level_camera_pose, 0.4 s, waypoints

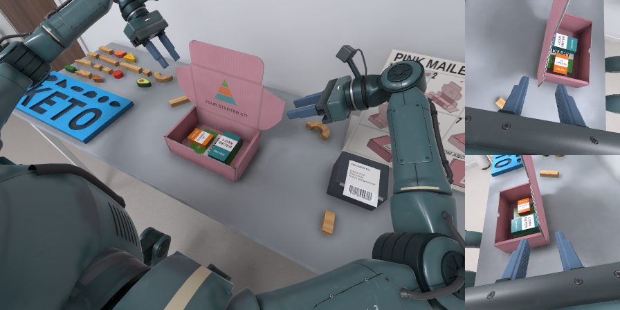R 154 350 410, -71 59 38, 49 3 87, 40. L -192 324 605, 54 77 -34, -49 -4 -87, 42. Base. Camera 1303, -1 80 61, 100 1 0
R539588353429559538549503587040 L452581401554577466451496413042 B500500500

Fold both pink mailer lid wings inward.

R537589353 L454583400554577467452496412042
